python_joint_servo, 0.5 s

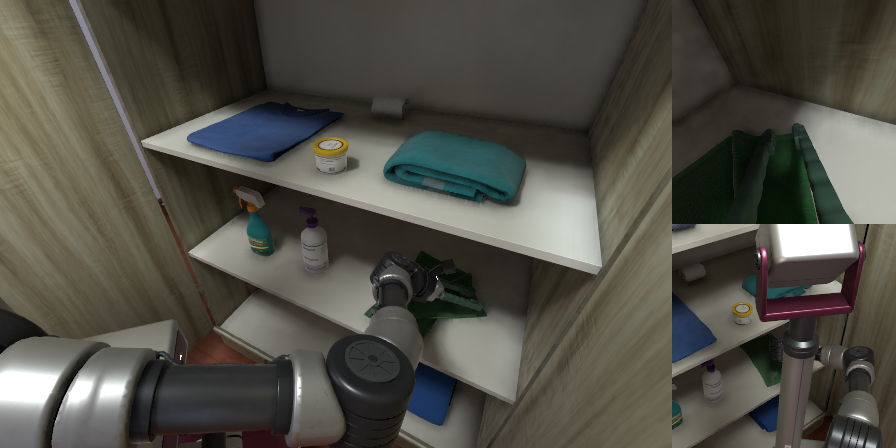R joints 15 102 73 78 17 -64 97, 801 189 42, 84 -7 -53, -8 -100 1, 26. Torso joints 8. Camera 356 -238 693, 19 77 -61, 96 -26 -4
arm.servo_j([0.263, 1.786, 1.269, 1.357, 0.302, -1.121, 1.700])
arm.gripper.move(0.026)
torso.move(0.008)

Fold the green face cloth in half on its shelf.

arm.servo_j([0.267, 1.795, 1.262, 1.332, 0.293, -1.095, 1.700])
